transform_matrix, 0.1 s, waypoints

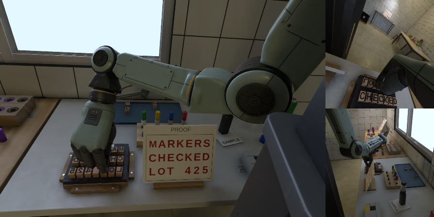R 76 397 61, 0 0 -100, -100 -2 0, 0, tips 19 50 148, 22 63 151, 8 54 76, -14 52 68. Base. Camera -239 199 470, 83 14 -54, 22 -97 8
matrix: 0.016 -1.000 0.004 0.076 -1.000 -0.016 0.001 0.397 -0.001 -0.004 -1.000 0.061; gripper: 0.000; thumb: 0.019 0.050 0.148; index: 0.022 0.063 0.151; middle: 0.008 0.054 0.076; ring: -0.014 0.052 0.068
base: 0.000 0.000 0.000

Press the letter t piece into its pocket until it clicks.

matrix: 0.002 -1.000 0.003 0.069 -1.000 -0.002 -0.001 0.415 0.001 -0.003 -1.000 0.063; thumb: 0.021 0.062 0.144; index: 0.024 0.048 0.146; ring: -0.014 0.052 0.067
base: 0.000 0.000 -0.001
